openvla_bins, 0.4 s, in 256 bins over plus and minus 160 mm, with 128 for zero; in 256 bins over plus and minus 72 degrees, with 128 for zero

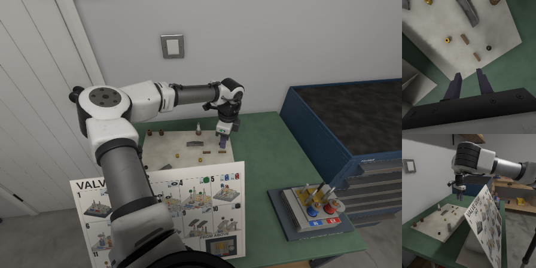R 91 29 747, 0 71 70, 36 -66 66, 35. Base. Camera 657, 0 -71 -70

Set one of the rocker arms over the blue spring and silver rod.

66 112 168 128 107 108 80 128 128 128
